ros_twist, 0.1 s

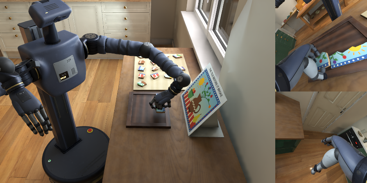R 421 -321 313, 0 0 -100, 100 0 0, 96, tips 15 -12 123, 21 106 124, 4 106 125, -13 107 122, -28 104 102. L 560 263 50, -1 0 -100, 67 75 -1, 29, tips 16 -18 107, 16 -78 108, 6 -45 63, -10 -42 56, -22 -42 51. Base. Camera 1071 -532 891, -51 60 -61, 77 64 -1

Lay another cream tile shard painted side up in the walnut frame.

right_twist: {linear: {x: 0.000, y: 0.000, z: 0.000}, angular: {x: 0.00, y: 0.00, z: 0.00}}
right_gripper: {position: 0.096}
right_thumb: {thumb_x: 0.000, thumb_y: 0.000, thumb_z: 0.000}
right_index: {index_x: 0.000, index_y: 0.000, index_z: 0.000}
right_middle: {middle_x: 0.000, middle_y: 0.000, middle_z: 0.000}
right_ring: {ring_x: 0.000, ring_y: 0.000, ring_z: 0.000}
right_little: {little_x: 0.000, little_y: 0.000, little_z: 0.000}
left_twist: {linear: {x: 0.014, y: -0.024, z: -0.017}, angular: {x: 0.03, y: 0.05, z: -0.26}}
left_gripper: {position: 0.013}
left_thumb: {thumb_x: 0.000, thumb_y: 0.000, thumb_z: 0.000}
left_index: {index_x: 0.000, index_y: 0.000, index_z: 0.000}
left_middle: {middle_x: 0.000, middle_y: 0.000, middle_z: 0.000}
left_ring: {ring_x: 0.000, ring_y: 0.000, ring_z: 0.000}
left_little: {little_x: 0.000, little_y: 0.000, little_z: 0.000}
cmd_vel: {linear: {x: 0.000, y: 0.000}, angular: {z: 0.00}}
